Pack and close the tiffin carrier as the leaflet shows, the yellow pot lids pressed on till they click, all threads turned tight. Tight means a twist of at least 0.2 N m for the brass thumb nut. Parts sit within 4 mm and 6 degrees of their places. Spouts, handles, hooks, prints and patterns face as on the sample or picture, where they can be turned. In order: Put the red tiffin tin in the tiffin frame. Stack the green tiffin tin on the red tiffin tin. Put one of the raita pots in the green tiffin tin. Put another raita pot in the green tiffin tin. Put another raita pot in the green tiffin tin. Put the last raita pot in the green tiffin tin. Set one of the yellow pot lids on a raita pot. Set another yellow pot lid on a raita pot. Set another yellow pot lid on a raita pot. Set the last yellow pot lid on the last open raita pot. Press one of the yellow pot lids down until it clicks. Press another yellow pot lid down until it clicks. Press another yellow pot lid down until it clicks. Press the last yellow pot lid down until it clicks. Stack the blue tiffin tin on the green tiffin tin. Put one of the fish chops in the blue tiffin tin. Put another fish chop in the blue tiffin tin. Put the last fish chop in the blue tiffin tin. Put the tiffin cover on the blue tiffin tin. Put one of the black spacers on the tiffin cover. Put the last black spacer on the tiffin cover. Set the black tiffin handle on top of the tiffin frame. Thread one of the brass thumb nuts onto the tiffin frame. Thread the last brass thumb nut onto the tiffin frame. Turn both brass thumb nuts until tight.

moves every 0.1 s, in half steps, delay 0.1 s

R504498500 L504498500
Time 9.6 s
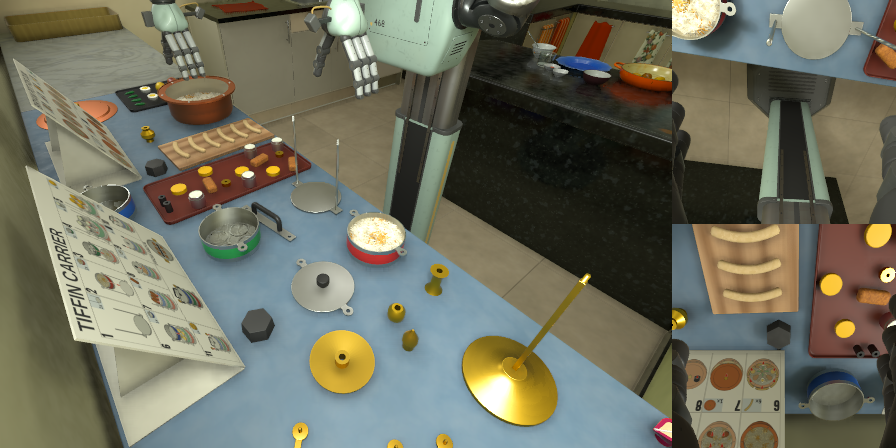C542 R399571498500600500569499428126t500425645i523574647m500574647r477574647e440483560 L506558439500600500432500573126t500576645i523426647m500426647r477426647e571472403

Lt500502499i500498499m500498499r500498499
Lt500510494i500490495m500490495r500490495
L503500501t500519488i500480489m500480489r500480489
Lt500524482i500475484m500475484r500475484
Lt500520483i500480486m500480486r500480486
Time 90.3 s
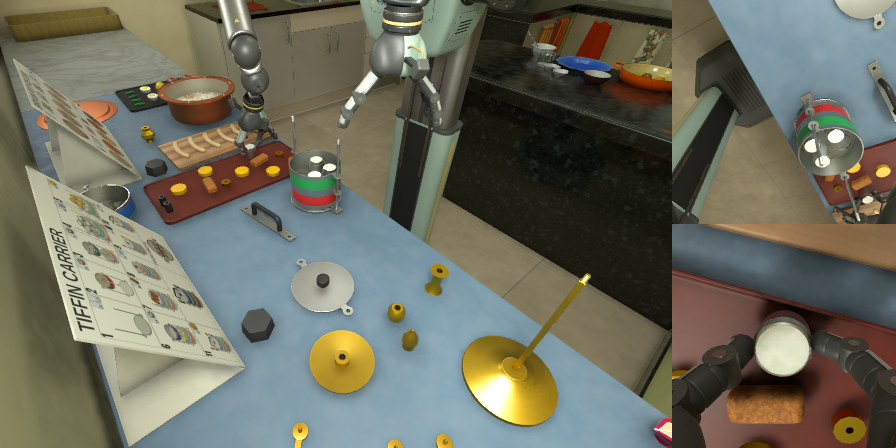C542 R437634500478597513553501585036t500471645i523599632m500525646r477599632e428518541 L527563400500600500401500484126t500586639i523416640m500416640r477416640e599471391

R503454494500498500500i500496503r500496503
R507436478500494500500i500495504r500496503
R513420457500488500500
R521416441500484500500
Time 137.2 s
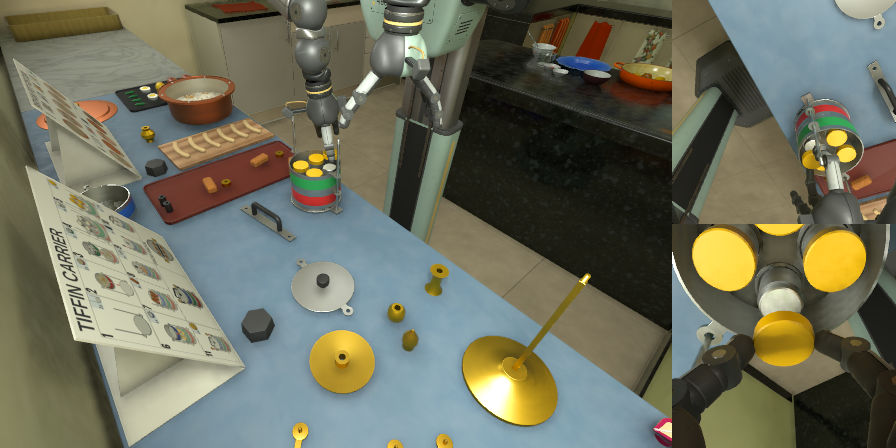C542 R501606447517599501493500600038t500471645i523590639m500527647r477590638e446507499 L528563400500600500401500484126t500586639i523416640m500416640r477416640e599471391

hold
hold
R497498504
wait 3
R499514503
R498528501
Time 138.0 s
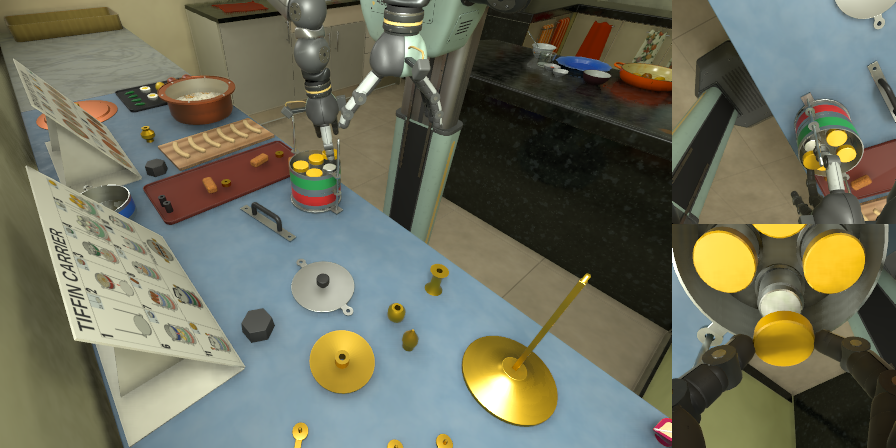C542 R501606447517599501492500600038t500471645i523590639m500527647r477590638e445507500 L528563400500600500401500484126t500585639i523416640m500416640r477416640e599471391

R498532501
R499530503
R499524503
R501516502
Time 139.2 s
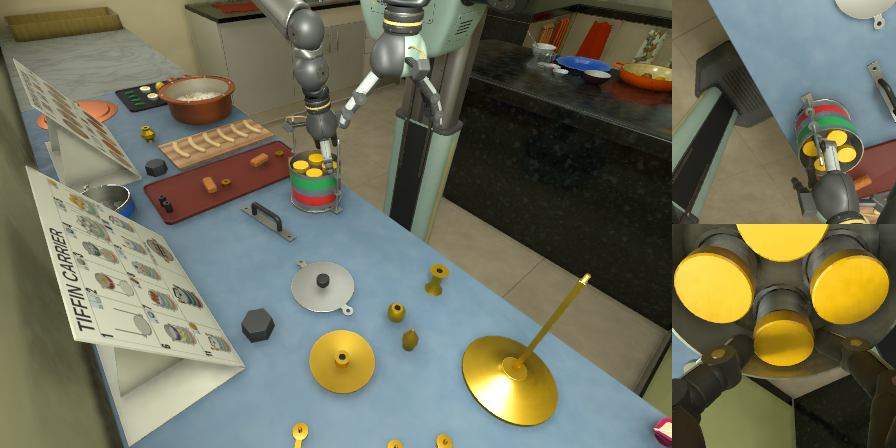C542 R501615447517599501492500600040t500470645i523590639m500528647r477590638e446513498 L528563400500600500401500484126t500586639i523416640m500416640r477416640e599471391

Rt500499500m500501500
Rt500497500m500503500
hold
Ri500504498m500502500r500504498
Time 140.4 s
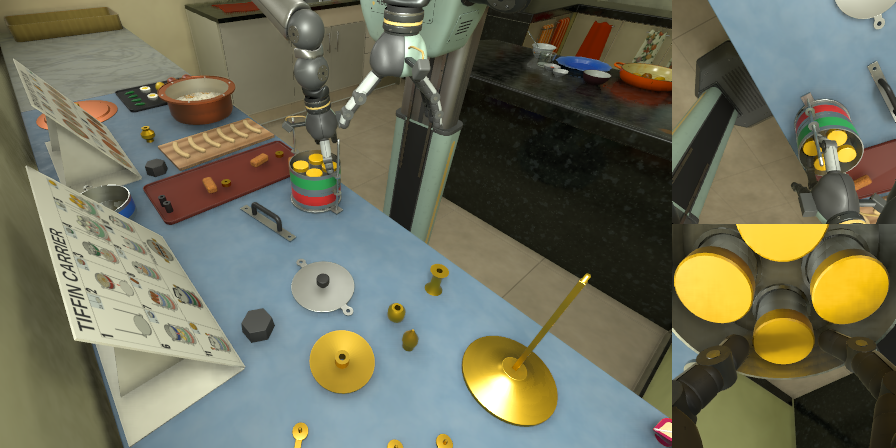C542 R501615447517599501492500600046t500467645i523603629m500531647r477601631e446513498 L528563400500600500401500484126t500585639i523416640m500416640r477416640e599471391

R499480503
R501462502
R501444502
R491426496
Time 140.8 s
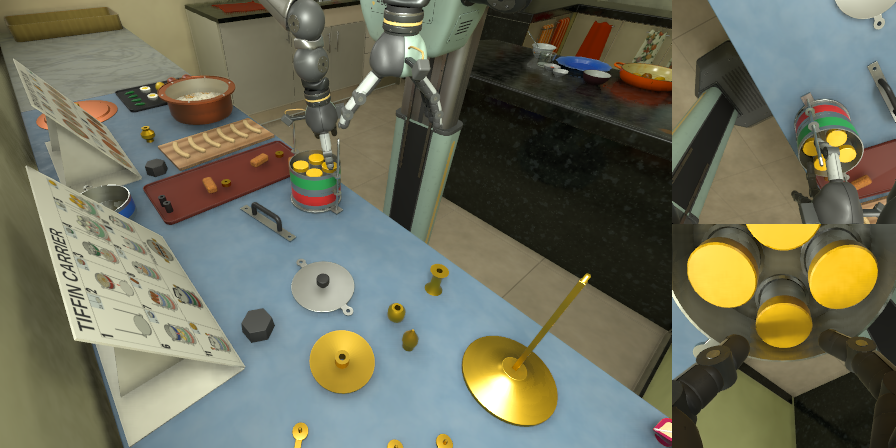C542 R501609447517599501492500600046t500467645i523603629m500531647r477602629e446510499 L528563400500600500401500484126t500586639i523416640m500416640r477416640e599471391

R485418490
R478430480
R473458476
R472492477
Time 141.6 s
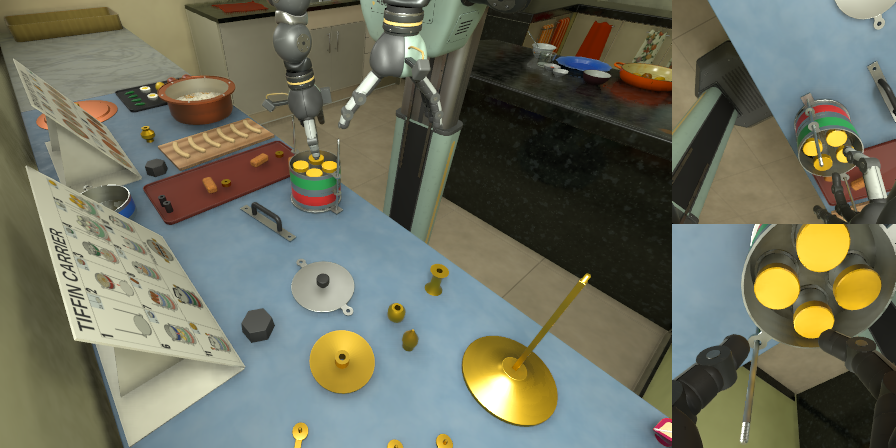C542 R492600439517599501493500600046t500467645i523603629m500531647r477603629e446502499 L528563399500600500401500484126t500585639i523416640m500416640r477416640e599471391

R498526501
hold
R500502504
hold
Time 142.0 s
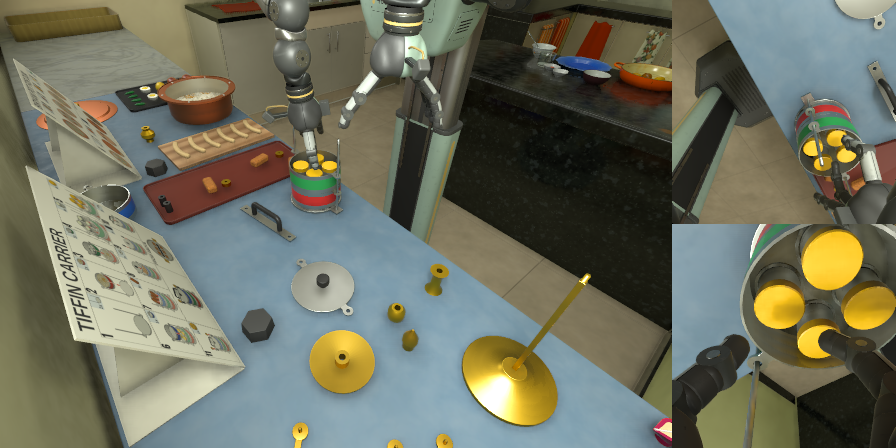C542 R492605438517599501492500600046t500467645i523603629m500531647r477603629e447506498 L528563400500600500401500484126t500586639i523416640m500416640r477416640e599471391

hold
Rt500501500i500499501r500499501
Rt500511502i500488510m500497502r500488510
Rt500533502i500459524m500491505r500459524
Rt500553496i500432527m500488509r500430527
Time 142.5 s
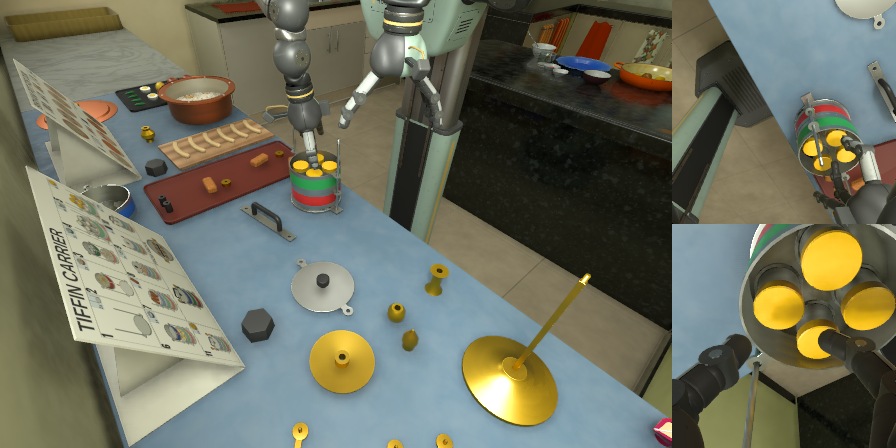C542 R492605438517599501493500600041t500471646i523598633m500530648r477598633e447506498 L528563400500600500401500484126t500586639i523416640m500416640r477416640e599471391

Rt500564483i500424519m500481507r500422519
Ri500443507r500443507
Rt500532483
Rt500519488i500485498m500492499r500484498
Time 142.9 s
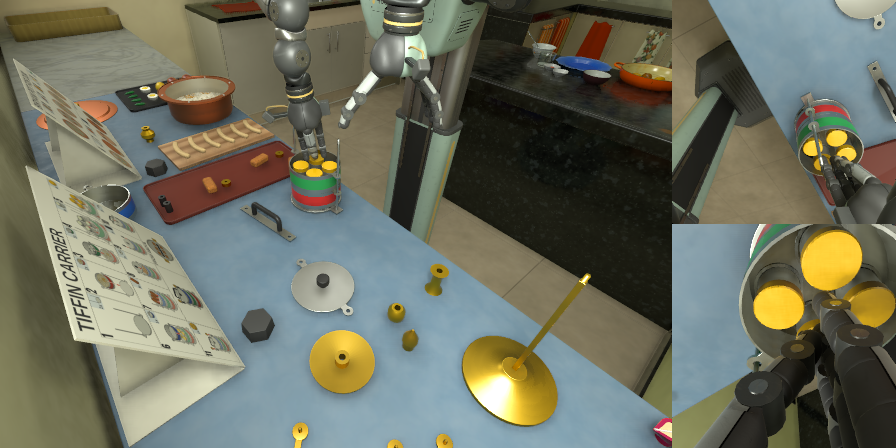C542 R492605438517599501493500600000t500519644i523523657m500530658r477522657e447506498 L528563400500600500401500484126t500586639i523416640m500416640r477416640e599471391

Rt500510492i500488496m500481496r500489496
Rt500500497i500488485m500475484r500489484
Rt500485501i500493467m500476466r500495466
Rt500477503i500503458m500482456r500501458
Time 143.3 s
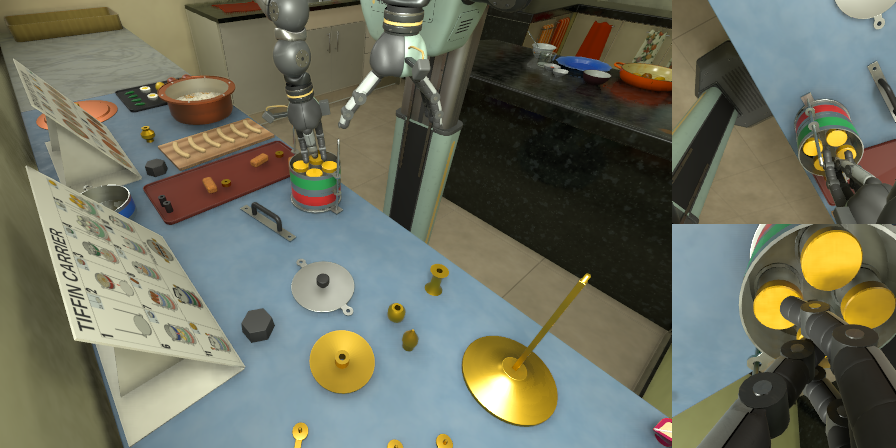C542 R492605438517599501493500600000t500520643i523504648m500528654r477503648e447506498 L528563400500600500401500484126t500585639i523416640m500416640r477416640e599471391

Rt500481501i500509467m500485463r500509470
Rt500484503m500484471
Rt500491500i500504494m500499490
Rt500495501i500503498m500501497r500503497
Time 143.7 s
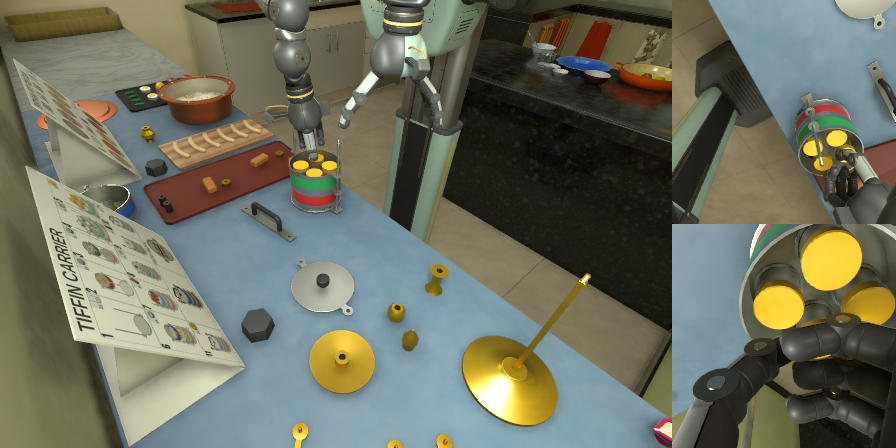C542 R492605438517599501493500600000t500502644i523509610m500512614r477509612e447506498 L528563400500600500401500484126t500586639i523416640m500416640r477416640e599471391

R501498502t500497500m500500496r500502496
R501496502499504503500i500501499m500499496
R501494502498510505500t500500501
R502494504495518507500m500499498
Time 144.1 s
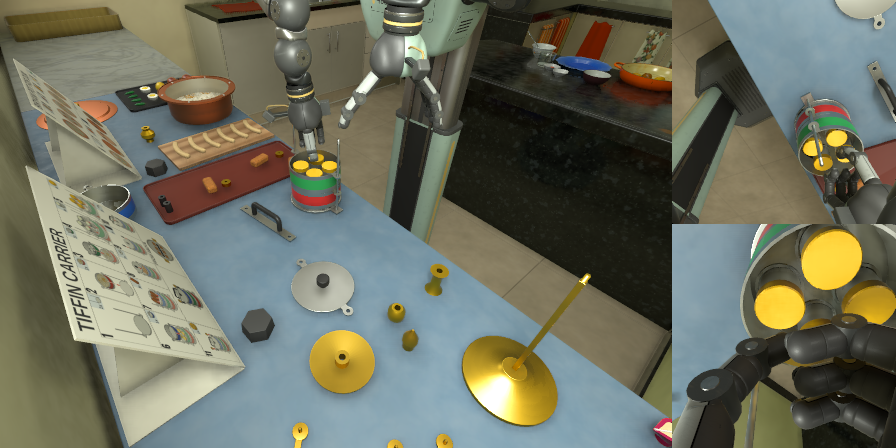C542 R492604438516599500495500600000t500499644i523511608m500513610r477511608e447506498 L528563400500600500401500484126t500585639i523416640m500416640r477416640e599471391

R502498504494524510500
R502502504493528513500
R502506504492530515500t500501501m500499500
R502508504490530515500m500499500
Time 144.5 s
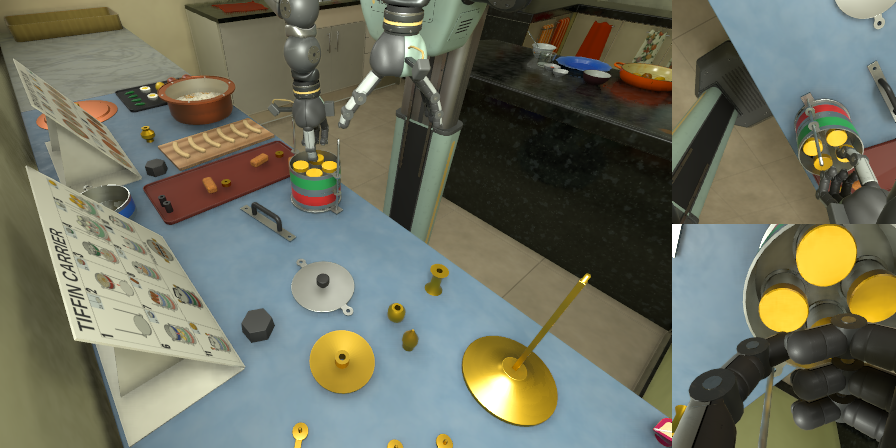C542 R492605438507600494513505599000t500499644i523511608m500512608r477511608e446506498 L528563400500600500401500484126t500586639i523416640m500416640r477416640e599471391

R502508504489530513500
R502506504489532513500
R503506505488532511500
R503508505486530512500
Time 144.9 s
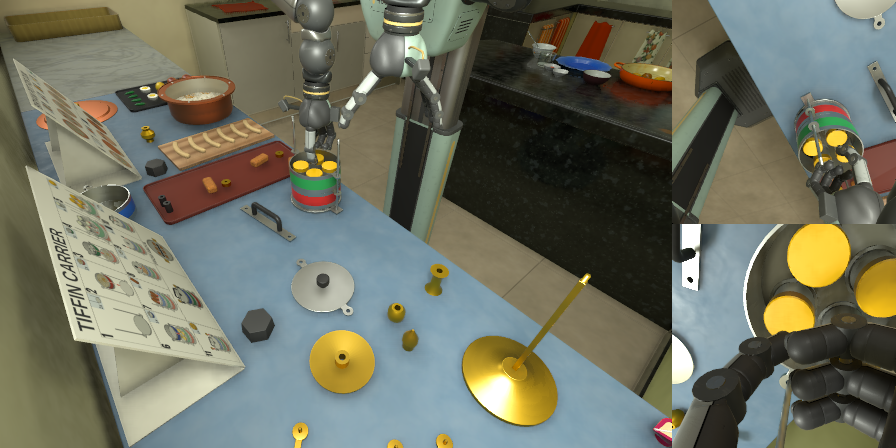C542 R492606438494599485535516592000t500500645i523511608m500511608r477511608e448507497 L528563400500600500401500484126t500585639i523416640m500416640r477416640e599471391

R502508504486530512500
R502508504485530510500e516500483
R502508504486528508500e519488481
R503506505488524507500e521484480
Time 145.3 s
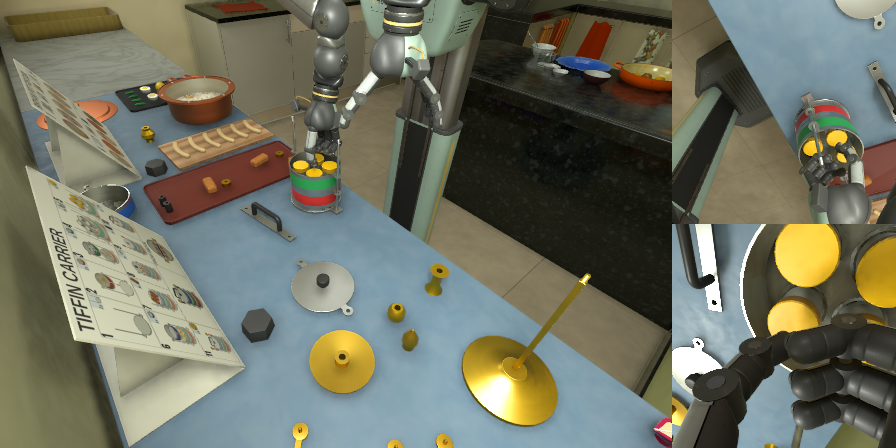C542 R492609438482596477553529580000t500500645i523511608m500511608r477511608e451508493 L528563400500600500401500484126t500586639i523416640m500416640r477416640e599471391

R502504504489518506500
R502504504493512504500
R500504504496506502500
R500502504498502501500
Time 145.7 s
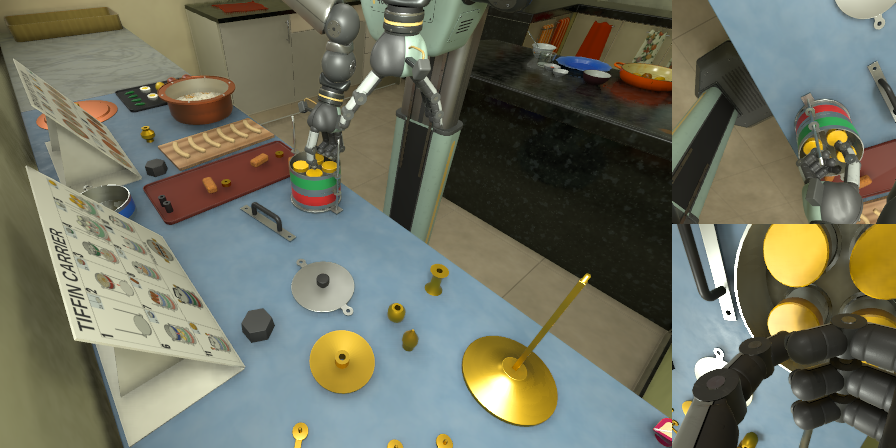C542 R492610438476593474561536571000t500500645i523511608m500511608r477511608e454507490 L528563400500600500401500484126t500586639i523416640m500416640r477416640e599471391

hold
hold
hold
R499506503
R499514503
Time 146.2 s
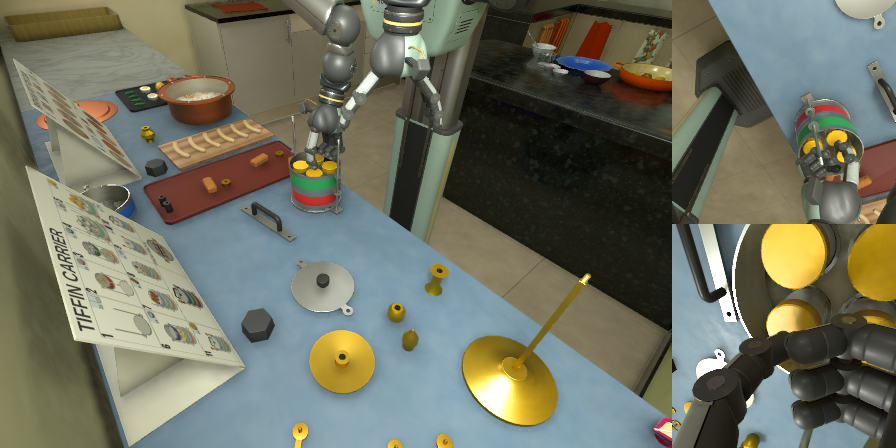C542 R492610438476593473561536570000t500500645i523511608m500511608r477511608e455507489 L528563400500600500401500484126t500586639i523416640m500416640r477416640e599471391

R499520503
R500520500
R501524502
R499530503
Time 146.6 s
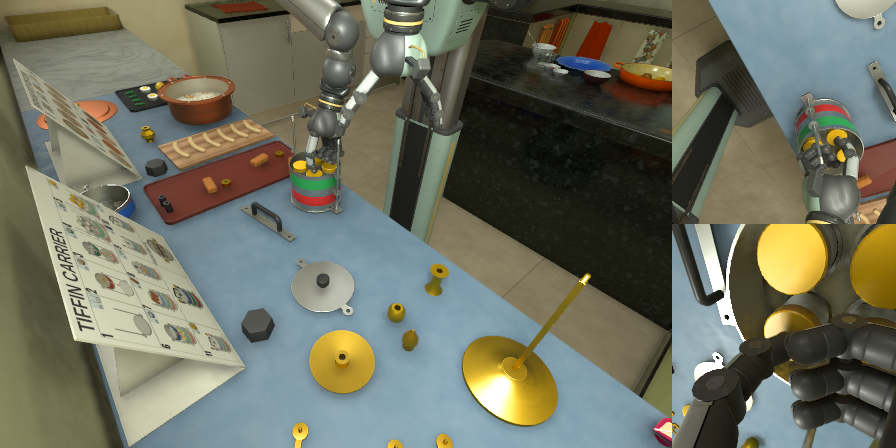C542 R492613438475593473561537570000t500501644i523511608m500511608r477511608e455509489 L528563400500600500401500484126t500586639i523416640m500416640r477416640e599471391

R499536503e503518494
R500540504
Rt500499503
Rt500499504
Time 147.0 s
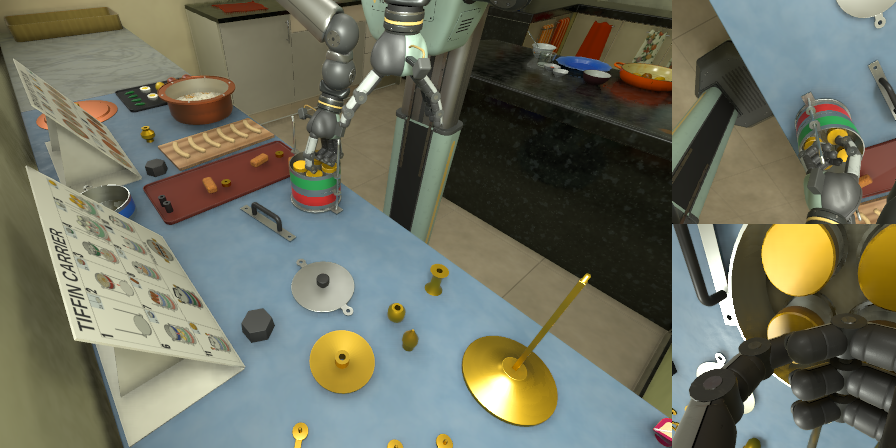C542 R491614437475593472561538569000t500502641i523511608m500511608r477511608e455509489 L528563400500600500401500484126t500585639i523416640m500416640r477416640e598471391

Rt500500504
R504538507
Rt500499505
hold
R504540507t500498506
Rt500497507
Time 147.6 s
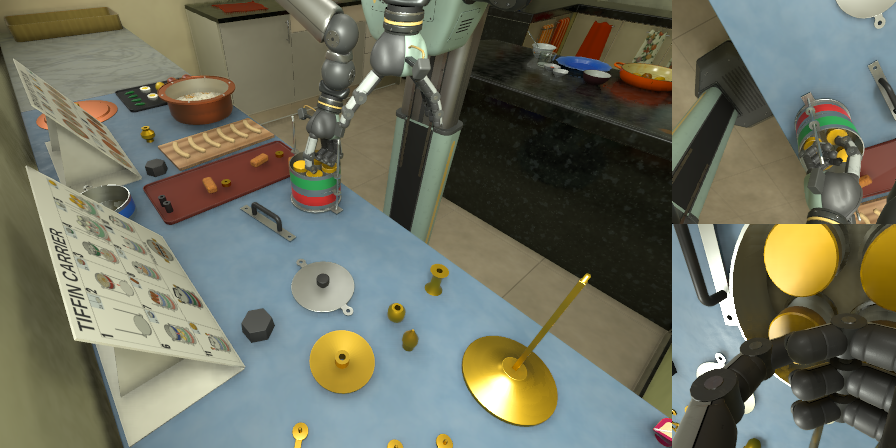C542 R491614437475593472561538570000t500503641i523511608m500511608r477511608e455509489 L528563400500600500401500484126t500585639i523416640m500416640r477416640e598471391

R505542509
Rt500495508
Rt500494508
Rt500493508
R504544507
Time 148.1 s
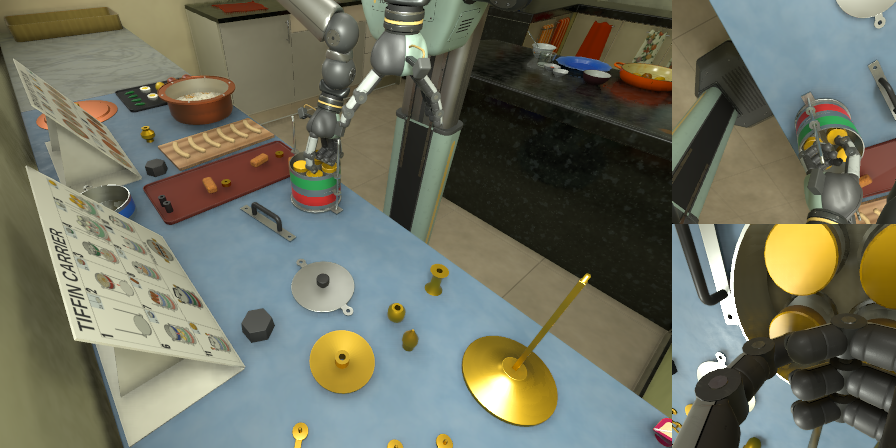C542 R491613437475593472561538570000t500503643i523511608m500511608r477511608e455509489 L528563400500600500401500484126t500585639i523416640m500416640r477416640e598471391

R504536507
R504524507t500493506
R501516506
R500508504t500496503
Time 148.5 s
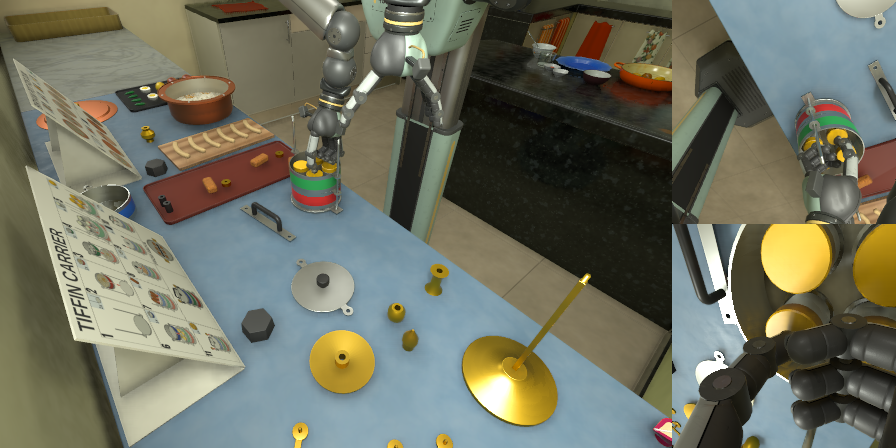C542 R492612438475593472561537570000t500502646i523511608m500511608r477511608e455509489 L528563400500600500401500484126t500585639i523416640m500416640r477416640e598471391

R500498504
R503488505
R517482518t500497501
R535482536t500499498e518476486
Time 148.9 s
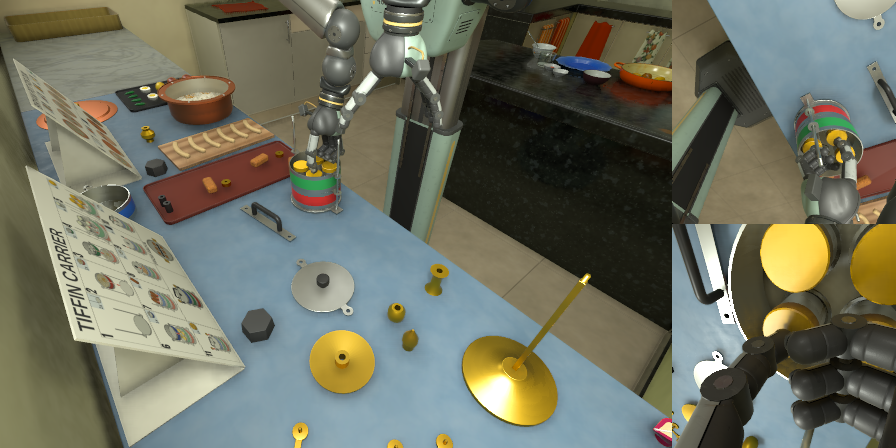C542 R492611438476593473562536570000t500499649i523511608m500511608r477511608e455507489 L527563399500600500401500484126t500586639i523416640m500416640r477416640e599471391

R544492545t500501497e531470477
R543504543e529484478
R527512529t500501498
R507516510t500501499
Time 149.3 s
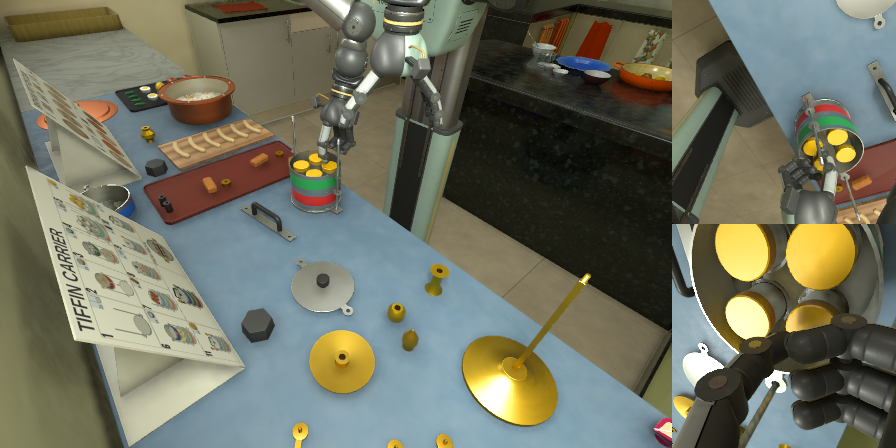C542 R500610446476593473561536570000t500499646i523511608m500511608r477511608e460503485 L528563400500600500401500484126t500585639i523416640m500416640r477416640e599471391

R499522503
R497522504
R500522504
R499530503
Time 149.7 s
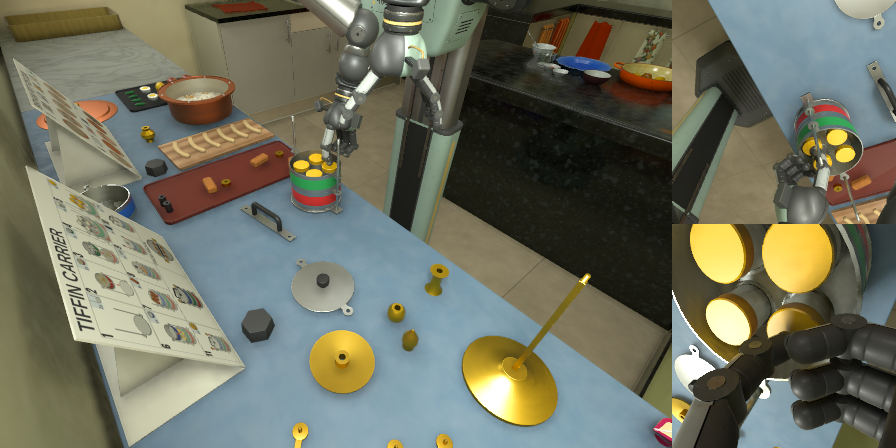C542 R501613447476593473561537570000t500500645i523511608m500511608r477511608e461505484 L527563400500600500401500484126t500585639i523416640m500416640r477416640e599471391

R497534504
R498538505
R500538504
Rt500500503
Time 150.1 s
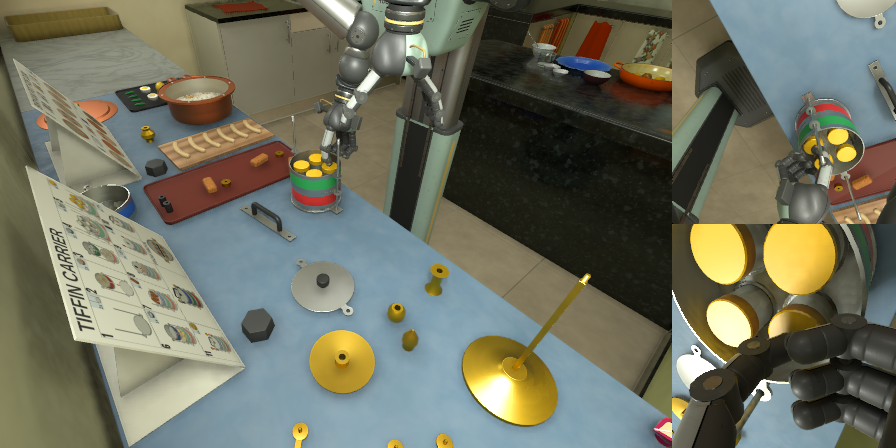C542 R501613446475592472561538570000t500501642i523511608m500511608r477511608e461506484 L528563400500600500401500484126t500586639i523416640m500416640r477416640e599471391

Rt500500504
R502536508t500500504
hold
R503528510t500500505
R504518512
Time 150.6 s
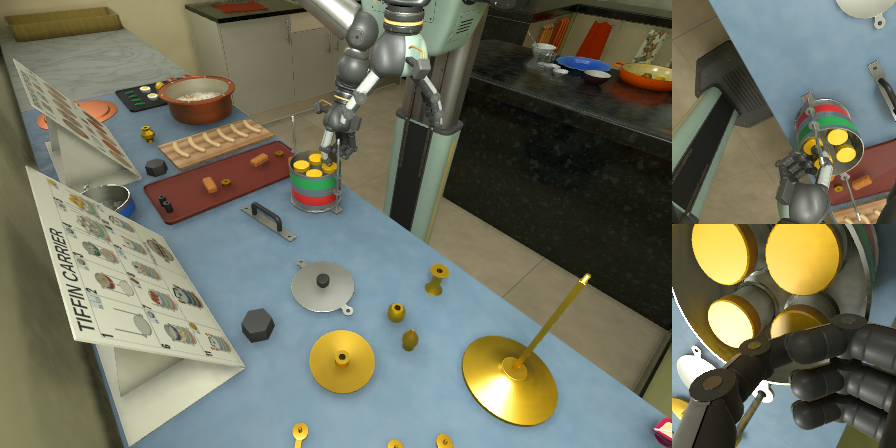C542 R501614446475593472561538570000t500502641i523511608m500511608r477511608e461506484 L528563400500600500401500484126t500585639i523416640m500416640r477416640e598471391

R503510510t500499505
R502502508t500498505
R501494506
R499486507
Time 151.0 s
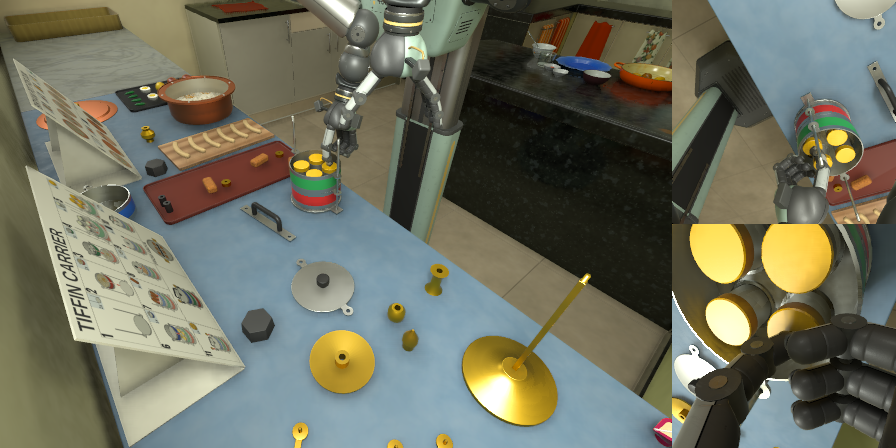C542 R501613447476593473561536570000t500501646i523511608m500511608r477511608e461505484 L528563400500600500401500484126t500586639i523416640m500416640r477416640e599471391

R484482522t500499500
R471482538t500500498
R462492547
R461504546t500501498e464496535
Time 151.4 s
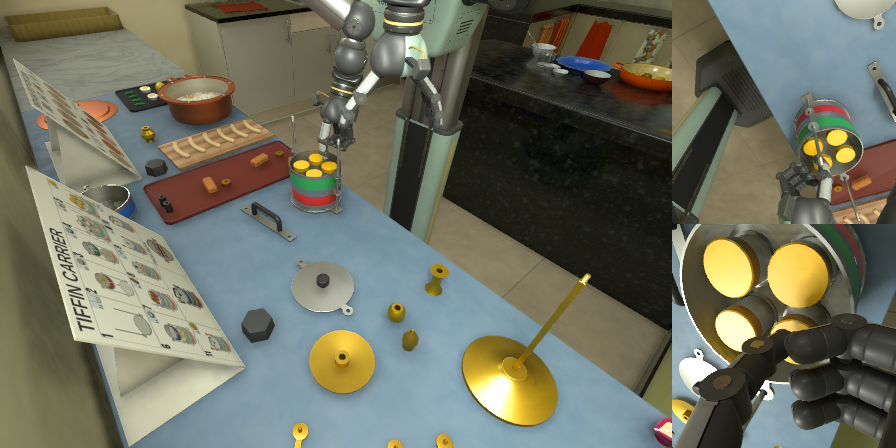C542 R498609451476593473561536570000t500499648i523511608m500511608r477511608e457503488 L528563399500600500401500484126t500586639i523416640m500416640r477416640e599471391

R475514529e477504521
R492516511t500500499e490512507
R499520503e499518498
R500520500
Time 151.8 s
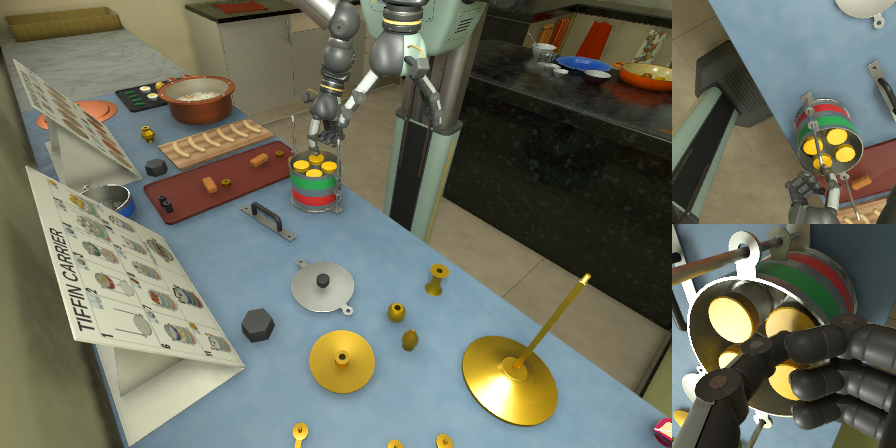C542 R492612457476593473561536570000t500500646i523511608m500511608r477511608e452503492 L527563400500600500401500484126t500585639i523416640m500416640r477416640e599471391

R501524502
R501530502
R501534502
R501538502
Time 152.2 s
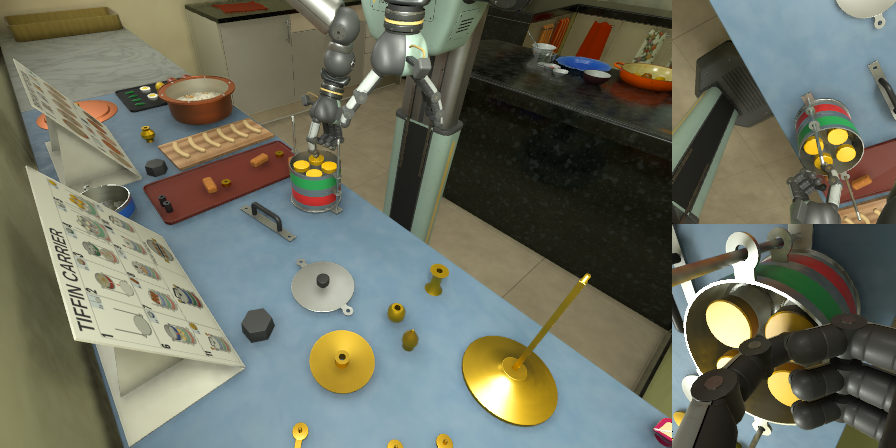C542 R492613456475593472561537570000t500501643i523511608m500511608r477511608e452505492 L528563400500600500401500484126t500586639i523416640m500416640r477416640e599471391

R502538504t500500502
Rt500499504
Rt500499504
Rt500499505
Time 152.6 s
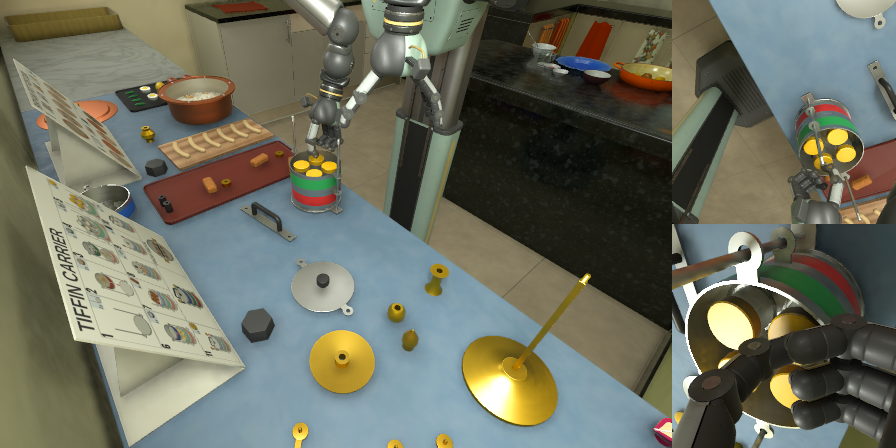C542 R491614456475593472561538570000t500502640i523511608m500511608r477511608e452505492 L528563400500600500401500484126t500586639i523416640m500416640r477416640e598471391

Rt500498506
R506526508t500499506
R506518508t500498507
R506510508
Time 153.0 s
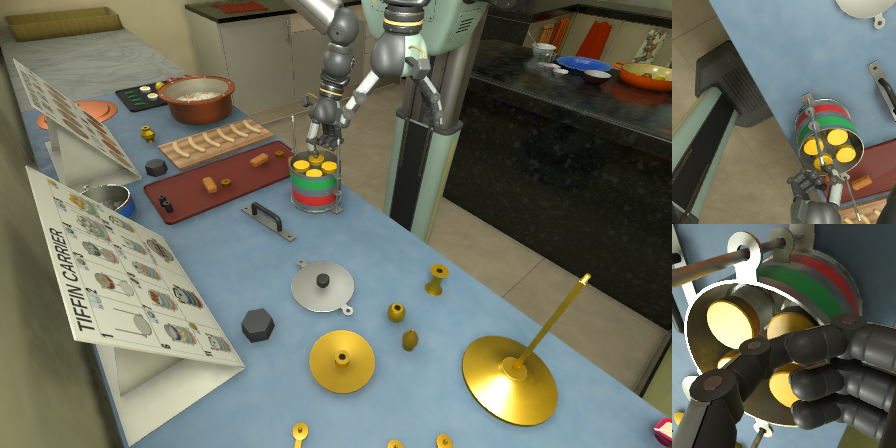C542 R492613456475593472561537570000t500502642i523511608m500511608r477511608e452505492 L528563400500600500401500484126t500585639i523416640m500416640r477416640e598471391

R506502506t500497506
R503494505t500497505
R500486500t500496504
R484482486t500498501
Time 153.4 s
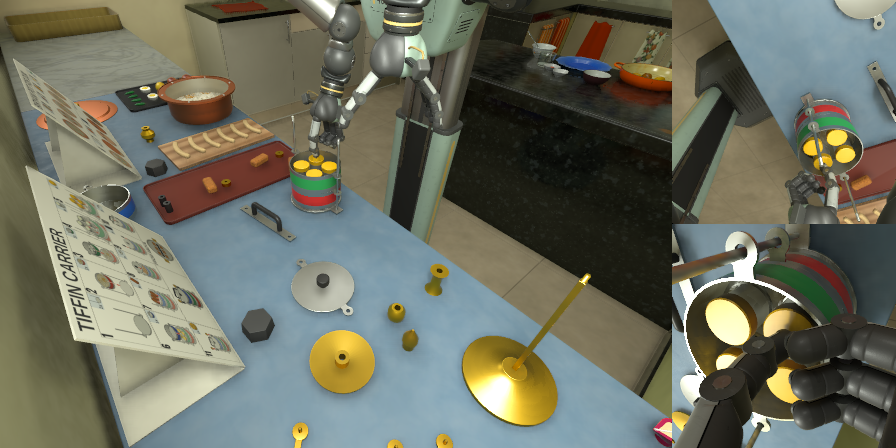C542 R492612457476593473561536570000t500499648i523511608m500511608r477511608e452504492 L528563399500600500401500484126t500586639i523416640m500416640r477416640e599471391

R467482472t500499499
R457492462t500500498
R457504462t500500498e482502521
R473514478t500501497e491506509
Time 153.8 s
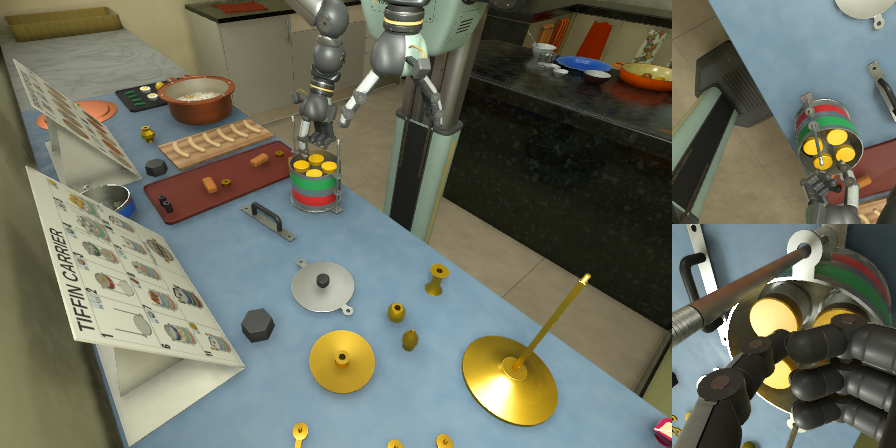C542 R485609450476593473561536570000t500498648i523511608m500511608r477511608e449502496 L528563400500600500401500484126t500586639i523416640m500416640r477416640e599471391

R490516494t500502498
R501518502
R501522502t500501499
R501524502
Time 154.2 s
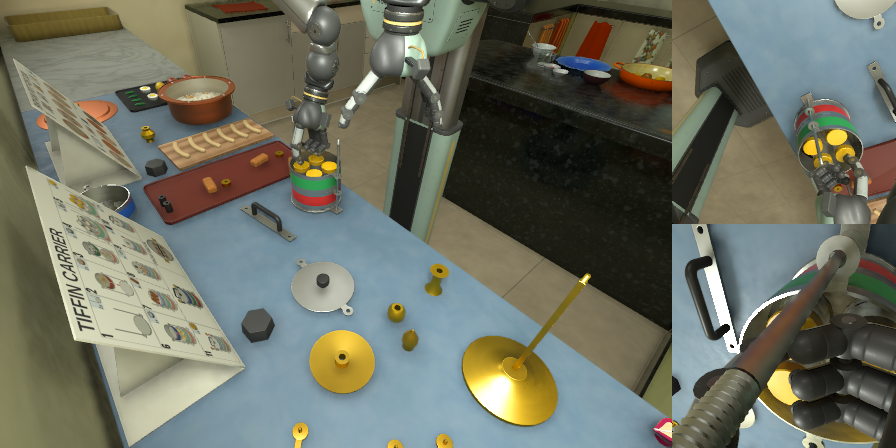C542 R482612447475593473561536570000t500500645i523511608m500511608r477511608e448503497 L528563400500600500401500484126t500585639i523416640m500416640r477416640e599471391

R500530504
R500536504
R500540504
hold
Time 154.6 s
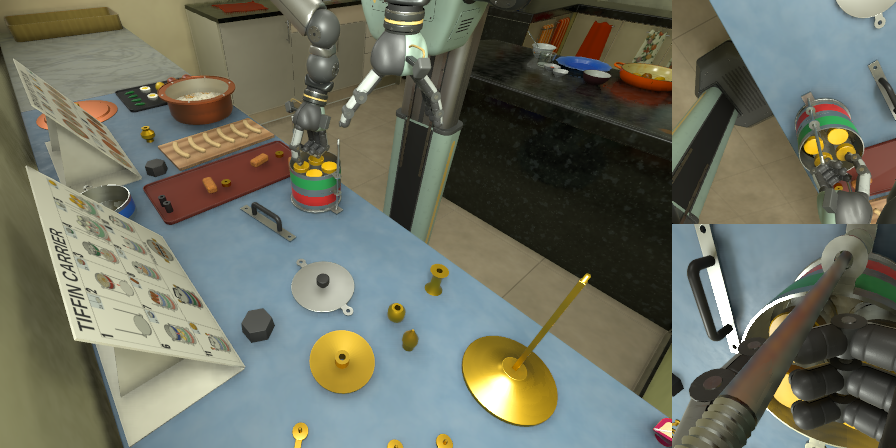C542 R482613446475593472561538570000t500501642i523511608m500511608r477511608e448505497 L528563400500600500401500484126t500586639i523416640m500416640r477416640e599471391

R504538507t500500503
Rt500500504
hold
Rt500498507
R505538509t500500505
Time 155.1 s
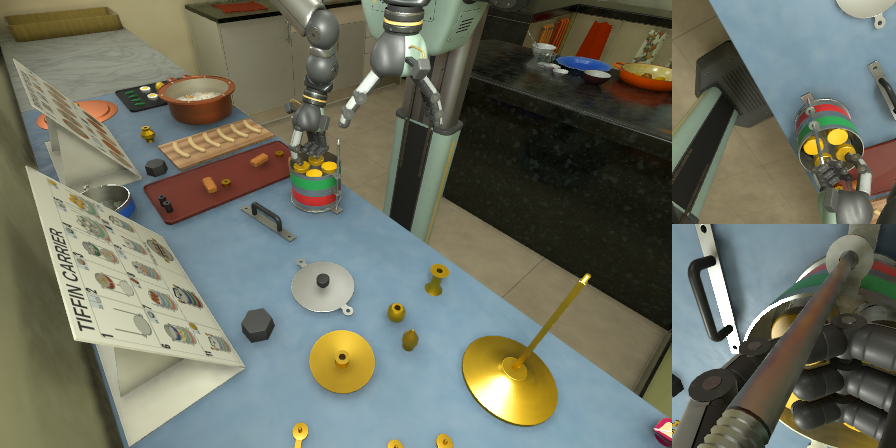C542 R482614446475593472561538570000t500502641i523511608m500511608r477511608e448505497 L528563400500600500401500484126t500585639i523416640m500416640r477416640e598471391

R505540509t500499506
Rt500497506
Rt500497507
Rt500496507
Rt500495508
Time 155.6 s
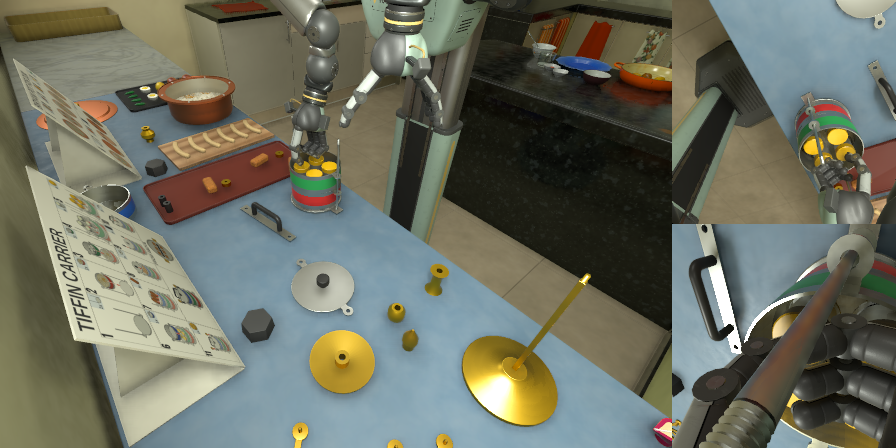C542 R482613446475593472561538570000t500503642i523511608m500511608r477511608e448505497 L528563400500600500401500484126t500586639i523416640m500416640r477416640e598471391

Rt500494507
R506534511
R506524511t500493506
R504514507t500494505
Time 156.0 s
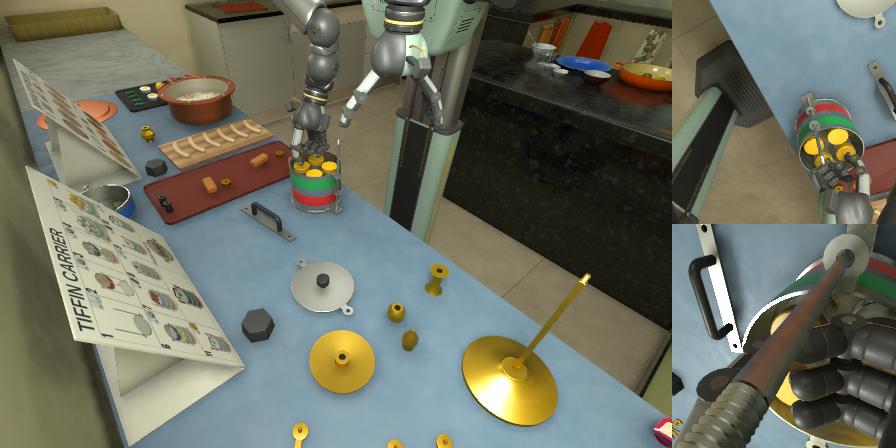C542 R482613447475593472561538570000t500502645i523511608m500511608r477511608e448504497 L528563400500600500401500484126t500586639i523416640m500416640r477416640e598471391

R502506508t500494505
R501496506t500494504
R502486504
R511472503t500496501
